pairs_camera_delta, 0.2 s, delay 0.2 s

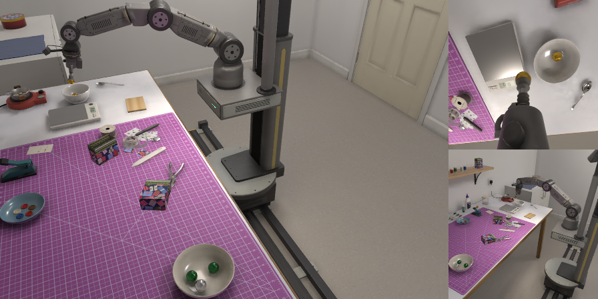R -643 -295 1518, -22 84 50, -40 -54 74, 0. Base. Camera 792, -1 -81 -59

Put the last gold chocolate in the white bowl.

position x=+1 y=+0 z=-1 rotation rx=+0.0 ry=+0.0 rz=+0.0 | base forward=-1 left=-48 turn_left=+0.0
